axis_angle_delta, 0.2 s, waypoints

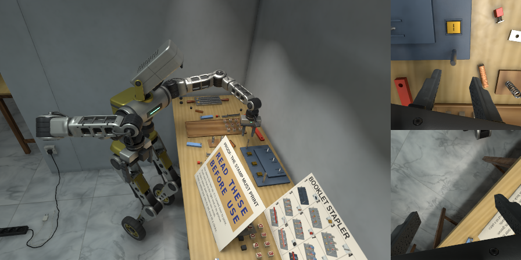R 317 -341 324, 0 0 -100, 0 100 0, 110. L 512 345 118, 1 0 -100, -88 -47 -1, 43. Base. Camera 799 -759 1009, -39 67 -63, 85 53 4

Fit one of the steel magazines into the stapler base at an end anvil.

left position: -3.0 3.0 0.5; rotation: -0.03 0.05 -1.00 9.0
base: 0.0 0.0 0.0
